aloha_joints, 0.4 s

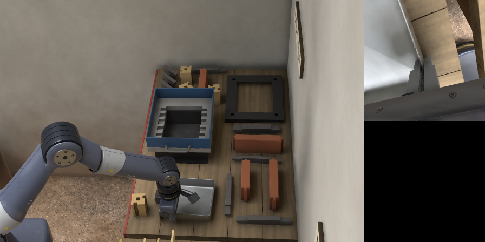R joints -20 54 72 1 55 27, 560 188 24, 0 1 -100, -12 -99 -1, 4. Torso joints 410. Base. Camera 738 -861 1465, -8 71 -69, 100 3 -8
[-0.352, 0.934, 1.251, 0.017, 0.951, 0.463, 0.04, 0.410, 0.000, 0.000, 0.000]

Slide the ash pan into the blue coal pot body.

[-0.356, 0.929, 1.248, 0.005, 0.962, 0.475, 0.00, 0.410, 0.000, 0.000, 0.000]
